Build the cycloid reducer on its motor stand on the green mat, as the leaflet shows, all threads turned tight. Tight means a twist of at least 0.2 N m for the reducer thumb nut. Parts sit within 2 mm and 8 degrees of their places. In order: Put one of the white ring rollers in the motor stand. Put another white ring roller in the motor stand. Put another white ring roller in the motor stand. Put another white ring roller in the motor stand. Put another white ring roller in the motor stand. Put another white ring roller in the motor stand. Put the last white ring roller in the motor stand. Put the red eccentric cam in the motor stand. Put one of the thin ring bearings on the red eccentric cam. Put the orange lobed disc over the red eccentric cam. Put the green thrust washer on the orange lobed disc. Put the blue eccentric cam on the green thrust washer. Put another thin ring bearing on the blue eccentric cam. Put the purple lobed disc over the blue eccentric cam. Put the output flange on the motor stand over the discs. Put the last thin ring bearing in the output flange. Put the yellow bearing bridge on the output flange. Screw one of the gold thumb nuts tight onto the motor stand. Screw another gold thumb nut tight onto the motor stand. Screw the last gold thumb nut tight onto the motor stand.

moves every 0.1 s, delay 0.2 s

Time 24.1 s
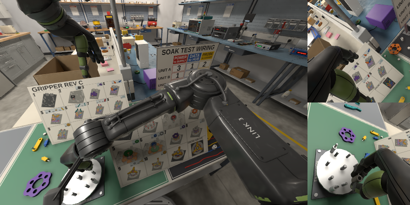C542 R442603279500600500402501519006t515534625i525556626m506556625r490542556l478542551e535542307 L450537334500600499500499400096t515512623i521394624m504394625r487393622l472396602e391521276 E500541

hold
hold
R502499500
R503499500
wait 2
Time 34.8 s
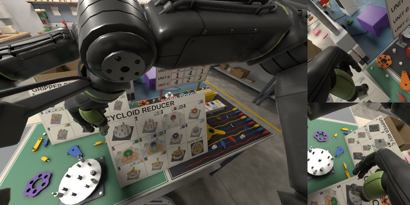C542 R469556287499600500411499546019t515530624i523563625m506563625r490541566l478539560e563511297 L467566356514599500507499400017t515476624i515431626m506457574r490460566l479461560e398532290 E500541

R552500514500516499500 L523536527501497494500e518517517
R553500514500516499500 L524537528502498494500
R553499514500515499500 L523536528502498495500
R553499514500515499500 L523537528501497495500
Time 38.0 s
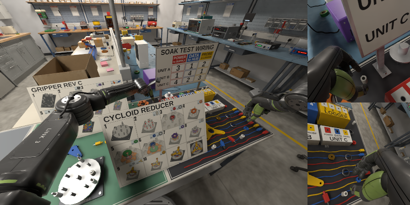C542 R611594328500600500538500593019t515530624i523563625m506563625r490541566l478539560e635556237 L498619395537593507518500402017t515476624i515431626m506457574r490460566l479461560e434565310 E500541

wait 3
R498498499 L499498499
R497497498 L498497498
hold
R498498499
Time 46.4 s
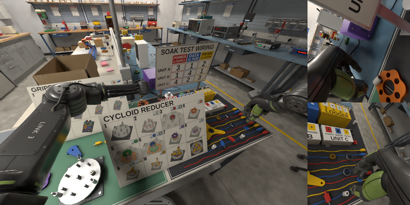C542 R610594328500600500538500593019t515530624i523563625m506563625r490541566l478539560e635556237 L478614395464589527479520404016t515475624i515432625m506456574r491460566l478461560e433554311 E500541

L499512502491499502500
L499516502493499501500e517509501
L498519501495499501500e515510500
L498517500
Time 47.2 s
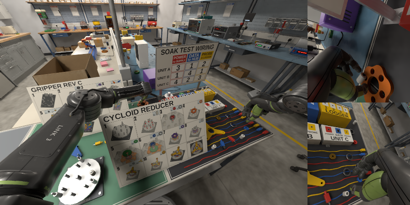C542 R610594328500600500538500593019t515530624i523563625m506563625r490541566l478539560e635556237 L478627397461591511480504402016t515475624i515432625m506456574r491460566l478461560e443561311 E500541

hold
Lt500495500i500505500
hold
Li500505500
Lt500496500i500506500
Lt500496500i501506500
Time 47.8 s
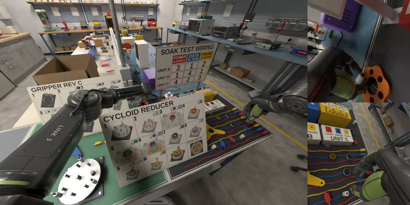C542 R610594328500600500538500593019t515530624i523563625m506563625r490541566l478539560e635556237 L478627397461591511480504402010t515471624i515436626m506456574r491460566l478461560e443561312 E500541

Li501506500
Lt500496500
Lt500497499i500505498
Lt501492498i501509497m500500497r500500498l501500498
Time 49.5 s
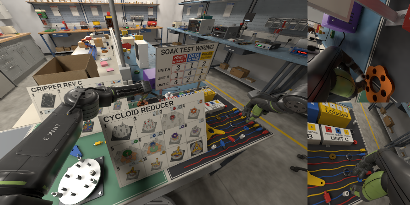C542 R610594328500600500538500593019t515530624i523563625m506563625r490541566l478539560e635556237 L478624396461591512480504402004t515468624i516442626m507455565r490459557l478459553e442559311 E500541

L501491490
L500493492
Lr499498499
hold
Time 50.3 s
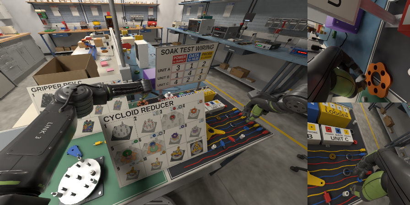C542 R610594328500600500538500593019t515530624i523563625m506563625r490541566l478539560e634556237 L479619391462592511480504402004t515468624i516442626m507454563r490457556l478458550e438556311 E500541

L500472459496498485500
L499471456496499483500
L496474457496501482500
L492478460495502482500
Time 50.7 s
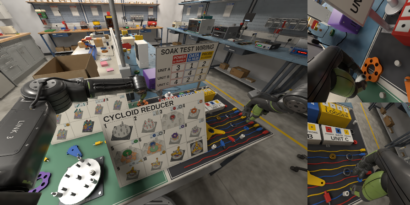C542 R610594328500600500538500593019t515530624i523563625m506563625r490541566l478539560e635556237 L481609375480598507482504402004t515468624i516442626m507454563r490457556l478458550e424548308 E500541

L488482462495503482500
L484486465495503482500e457502473
L480489467494503482500
L474492469494502482500
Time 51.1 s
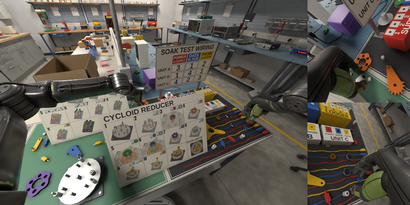C542 R610594329500600500538500593019t515530624i523563625m506563625r490541566l478539560e635556237 L478601358507600502480503402004t515468624i516442626m507454563r490457556l478458550e404547299 E500541

L467496471495499483500
L463499473495497483500
L464500475495497484500
L469501480496497487500
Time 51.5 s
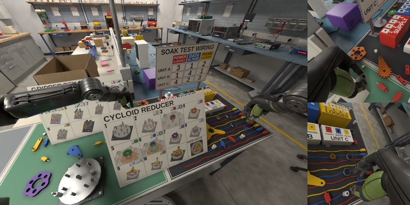C542 R610594329500600500538500593019t515530624i523563625m506563625r490541566l478539560e635556237 L468598345532594495480502402004t515468624i516442626m507454563r490457556l478458550e385551283 E500541

L477501485498497490500t502491497
L487500492499498494500
hold
hold
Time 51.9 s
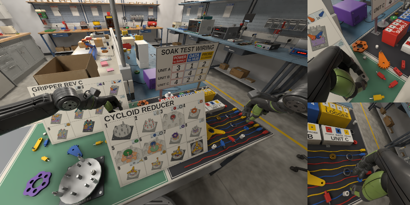C542 R611594329500600500538500593019t515530624i523563625m506563625r490541566l478539560e635556237 L457598338549587493485501401004t515467624i516442626m507454563r490457556l478458550e374556266 E500541

hold
hold
hold
B497501502
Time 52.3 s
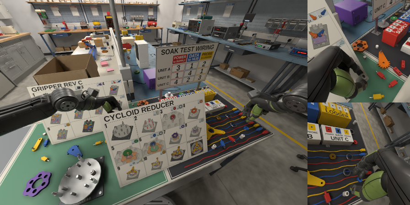C542 R611594329500600500538500593019t515530624i523563625m506563625r490541566l478539560e635556237 L457598338550586493485500401004t515467624i516442626m507454563r490457556l478458550e373556264 E500541

B490504508
B479508516
B467513524
B457516530
B450519536
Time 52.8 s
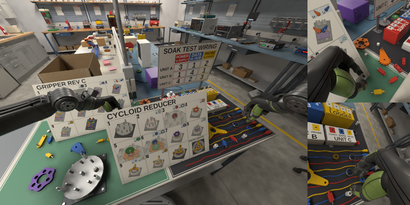C542 R610594328500600499538501593019t515530624i523563625m506563625r490541566l478539560e634556235 L456598337550587492485500401004t515467624i516442626m507454563r490457556l478458550e372556262 E500541

B445521541
B441521543
B440521544
B441521544
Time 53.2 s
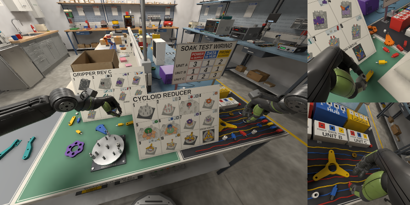C542 R611593328500600500538500593019t515530624i523563625m506563625r490541566l478539560e635556236 L456598337550586493485500401004t515467624i516442626m507454563r490457556l478458550e373556263 E500541

B444521541
B449519537
B458516531
B467512525
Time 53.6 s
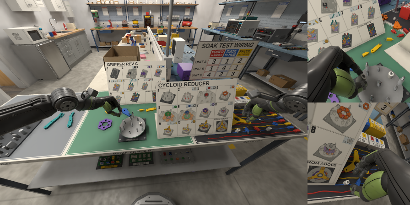C542 R611594329500600500538500593019t515530624i523563625m506563625r490541566l478539560e635556237 L457598338550586493485500401004t515467624i516442626m507454563r490457556l478458550e373556264 E500541

B478508517
B488504509
hold
hold
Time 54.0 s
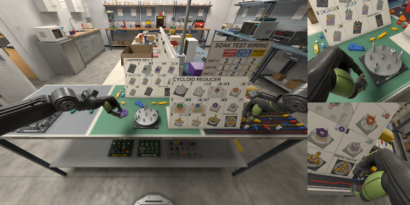C542 R611593329500600500538500593019t515530624i523563625m506563625r490541566l478539560e636556239 L457598338550586493485501401004t515467624i516442626m507454563r490457556l478458550e374556266 E500541

hold
hold
hold
hold
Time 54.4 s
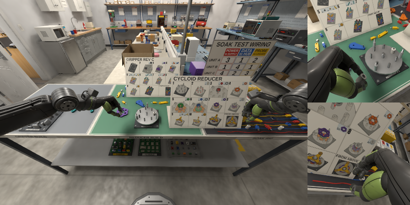C542 R610594329500600500538500593019t515530624i523563625m506563625r490541566l478539560e635556237 L456598337550586493485500401004t515467624i516442626m507454563r490457556l478458550e373556264 E500541

hold
hold
hold
L500499500500500499500
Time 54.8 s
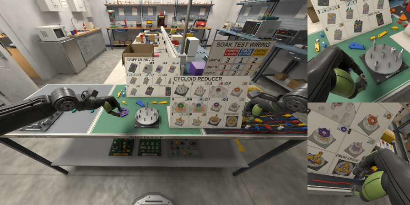C542 R611594329500600500538500593019t515530624i523563625m506563625r490541566l478539560e635556237 L457598338550586493485500401004t515467624i516442626m507454563r490457556l478458550e373556264 E500541

L503500504500501496500
L507502510499503492500
L511504515497505487500
L514505519496506484500
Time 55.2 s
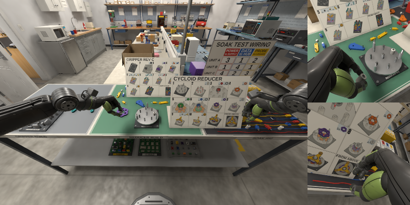C542 R611594329500600500538500593019t515530624i523563625m506563625r490541566l478539560e635556237 L457598339552585492485501401004t515467624i516442626m507454563r490457556l478458550e373556265 E500541

L514506521496506483500
L514506522496505483500
L515506521496505483500
L515506520496505483500
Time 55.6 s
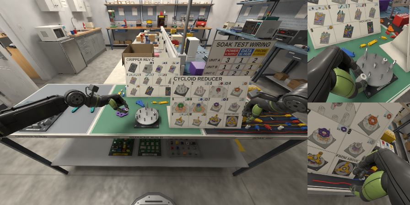C542 R611594329500600500538500593019t515530624i523563625m506563625r490541566l478539560e635556237 L464600346568571483476499403004t515467624i516442626m507454563r490457556l478458550e377562272 E500541

L515506521495505484500
L516506521495506484500
L515508519495505485500
L513512515495504487500
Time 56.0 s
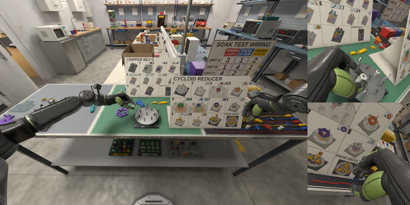C542 R611594329500600500538500593019t515530624i523563625m506563625r490541566l478539560e635556237 L471602356582551472468499405004t515467624i516442626m507454563r490457556l478458550e386574281 E500541

L508515508497502492500e523526508
L502516502499501496500e515522501
L499511499500500499500e507512499
L499503499
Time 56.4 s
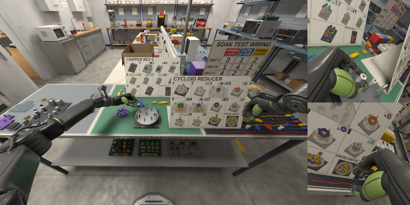C542 R610594328500600500538500593019t515530624i523563625m506563625r490541566l478539560e635556237 L477607363587533464462500408004t516467624i516442626m507454563r490457556l478458550e398586288 E500541

hold
hold
L499501499
L499504499
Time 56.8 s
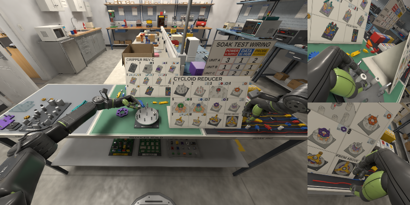C542 R611594328500600500538500593019t515530624i523563625m506563625r490541566l478539560e635556237 L477610363588532464462500408004t515467624i516442626m507454563r490457556l478458550e399589288 E500541

L500504499
L501502499
L501501499
L501501499
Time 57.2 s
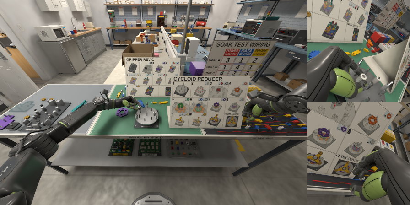C542 R611594329500600500538500593019t515530624i523563625m506563625r490541566l478539560e635556237 L477612363588532464462500408004t515467624i516442626m507454563r490457556l478458550e400590288 E500541

L501502499
L500502499
L499502499
L499503499
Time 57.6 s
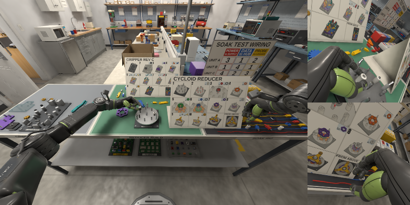C542 R610594329500600500538500593019t515530624i523563625m506563625r490541566l478539560e635556237 L478613363588532464462500408004t516468624i516442626m507454563r490457556l478458550e401591288 E500541

L499504499
L499504499
hold
Lt500491498
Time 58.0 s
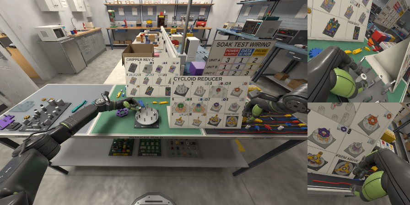C542 R611594329500600500538500593019t515530624i523563625m506563625r490541566l478539560e635556237 L477615363588532464462500408004t516468624i516442625m507454563r490457556l478458550e401592288 E500541

L499499499
hold
L499500499
L499506499
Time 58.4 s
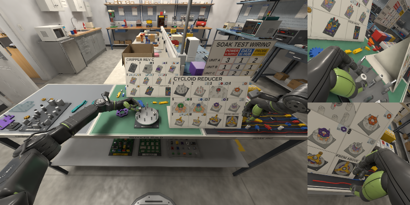C542 R610594329500600500538500593019t515530624i523563625m506563625r490541566l478539560e635556237 L477615363588532464462500408005t515468624i516443625m507454563r490457556l478458550e401592288 E500541

L500511499
L500508499
hold
hold
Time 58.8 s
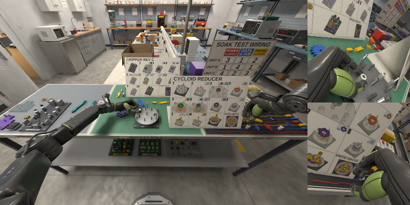C542 R610594329500600500538500593019t515530624i523563625m506563625r490541566l478539560e635556237 L477618363588532464462500408005t515468624i516443625m507454563r490457556l478458550e402593288 E500541

hold
Rt500496500i500505500m500505500 Lt501495499i501504499
Lt501500500i500501500
Rt500496500 Lt500502500i500498500
Lt500504500i499496500
Lt500505500i499493500m500500502r500501502l500501501
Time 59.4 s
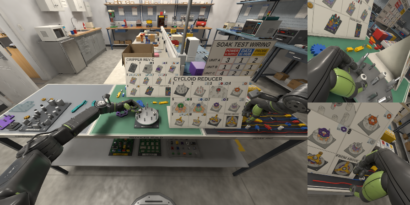C542 R610594329500600500538500593025t515527625i523567625m506567625r490541566l478539560e635556237 L477619363588532464462500408005t515468625i516442626m507454563r490457556l478458550e403594288 E500541

Lm500502506r501504504l501502505
Lt500501500m500501504r500501505l500501504
Lt500498500m500501507r500501503l501502504
R506500499500501500500 L497493498500499501500t500498500r500499505l501501504
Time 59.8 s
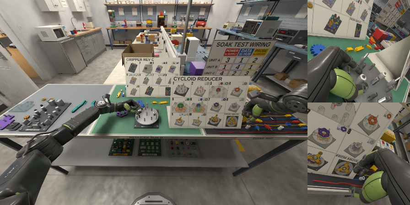C542 R610594329500600500538500593028t515526624i523568625m506568625r490541566l478539560e635556237 L477619363588532464462500408013t515473625i515436626m507455565r490458557l478459552e403594288 E500541

R518504500500504500500 L493481496501498503500m499499504l501501504
R531509501500506500500 L485475491503497507500m499500502l500500504
R541512502500508500500 L477478486505495512500m499500502r500500502l500500502
R547513502501509499500 L471483483505493515500m500500502e464469479
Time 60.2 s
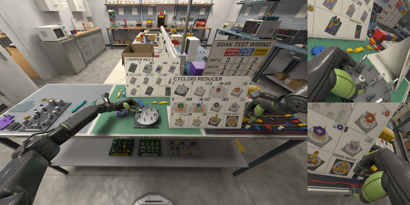C542 R614595329500600500540500592028t515525624i523568625m506568625r490541566l478539560e635556236 L476615362587534465463500407012t515472625i515434626m507456571r490459563l479461558e400591286 E500541

R549514502501510499500 L469486482505493516500m500500502r500501501e466466477
R549514503500510500500 L470488483505493516500r500501501e472467478
R549515503500510500500 L471489483505493516500
R550514503501510499500 L471489483504493516500
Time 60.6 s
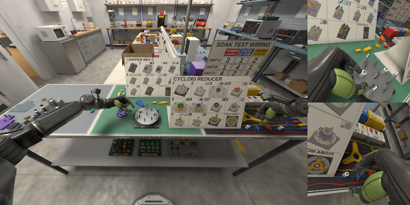C542 R635601330500600500552500585028t515525624i523568625m506568625r490541566l478539560e635557233 L465608356581554477472500404012t515472625i515434626m506456573r490459565l479461559e384579277 E500541

R549514503501510499500 L471489483503494516500
R549514503500510499500 L471489483503494517500
R549514503500510499500 L471489483502493517500
R548514503500509499500 L471490483502493517500
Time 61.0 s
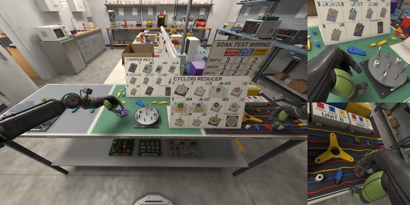C542 R657608332499600500564500577028t515525624i523568625m506568625r490541566l478539560e635557236 L452605349567574489483500401012t515472625i515434626m506456574r490460566l479461560e375566267 E500541

R544513503501509499500 L471490483501493517500
R536511502501507499500 L472490483501493517500
R525509501500505499500 L471489484501493517500
R514506501500503499500 L471489483500493517500
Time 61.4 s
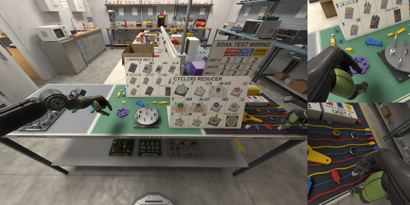C542 R678615334499600500575500567028t515525624i523568625m506568625r490541566l478539560e634557246 L438601343546589497494500400012t515472625i515434626m506456574r490460566l479461559e370560257 E500541

L471491483499493518500
R500499500 L473492484499493517500
L474491485498493515500
L479493488498495513500
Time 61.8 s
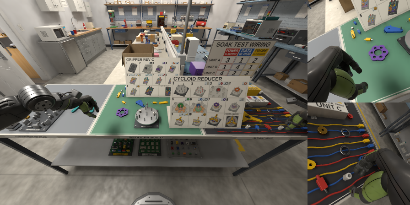C542 R686618335500600500578500563028t515525624i523568625m506568625r490541566l478539560e633557251 L425597336522598501505500400012t515472625i515434626m506456574r490460566l479461559e368557250 E500541

L484495491499497510500
L490497494499498506500
hold
L499499499
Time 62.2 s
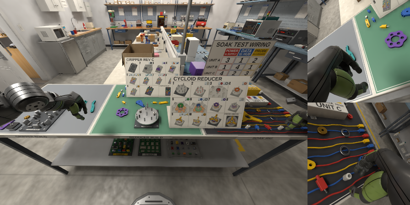C542 R686618335500600500578500563028t515525624i523568625m506568625r490541566l478539560e633557252 L415595331502600501513501401012t515472625i515434626m506456574r490460566l479461559e368556248 E500541

hold
hold
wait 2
L499501499
hold
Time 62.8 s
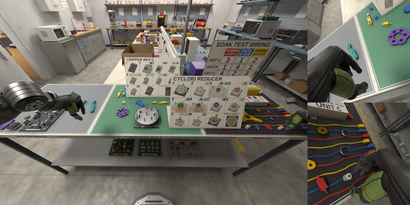C542 R686618335500600500578500563028t515525624i523568625m506568625r490541566l478539560e633557251 L414594330500600500514500401012t515472625i515434626m506456574r490460566l479461559e368556248 E500541

hold
hold
R501504504e498497509 Le500501500
R502510510
R501513510
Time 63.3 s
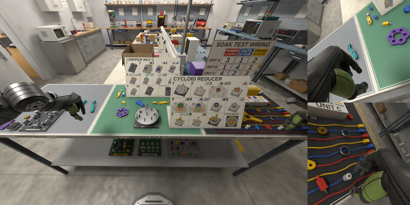C542 R686618335500600500578500563028t515525624i523568625m506568625r490541566l478539560e633557251 L414595330500600500514500401012t515472625i515434626m506456574r490460566l479461559e368556248 E500541

R501515505
R501513501
R499509499
R499504499
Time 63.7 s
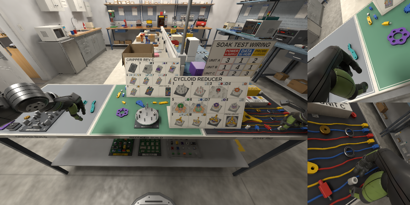C542 R687625338500600500578500563028t515525624i523568625m506568625r490541566l478539560e631558258 L414595330500600500514500401012t515472625i515434626m506456574r490460566l479461559e368557248 E500541

hold
hold
R499498499t500506500i500495500m500495500
hold
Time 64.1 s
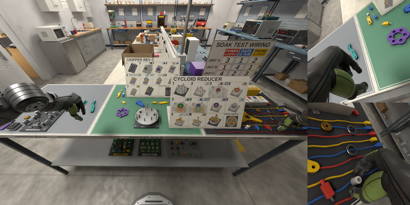C542 R687628339500600500578500563028t515525624i523568625m506568625r490541566l478539560e630559259 L414595330500600500514500401012t515472625i515434626m506456574r490460566l479461560e368557248 E500541

Ri500495500m500495500
Rt500505500i500495500m500495500
Rt500504500i500495500m500495500
Rt500504500i500495500m500495500
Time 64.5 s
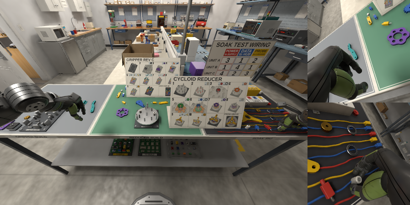C542 R687628339500600500578500563018t515531624i523564625m506563625r490541566l478539560e631559259 L414595330500600500514500401012t515472625i515434626m506456574r490460566l479461560e368557248 E500541

Rt500505500i500495500m500495500
Rt500500499i500494500m500495500
Rt500504499i500498499m500499499
Rt501509497i499497498m500498498r500500498l501500498
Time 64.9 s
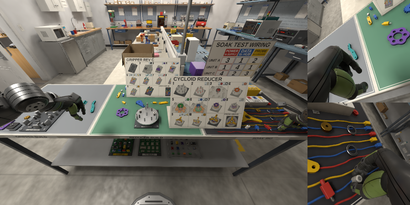C542 R687627339500600500578500563010t515534625i524559626m506558626r490541566l478539560e631559259 L414595330500600500514500401012t515472625i515434626m506456574r490460566l479461559e368557248 E500541

Rt501512497r500500497
Ri499497499m499496498l501501497
Rr500500497
Rt501508498i499495499r500500497l501500497
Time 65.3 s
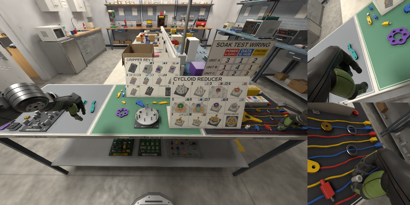C542 R687627339500600500578500563008t515535624i524558625m507558625r490541564l479539558e630559259 L414595330500600500514500401012t515472625i515434626m506456574r490460566l479461559e368557248 E500541

Ri499494498m500495498l500500498
R499496499r500500497l500500498
R499488499l500500498
R497479499r499501497l500501498
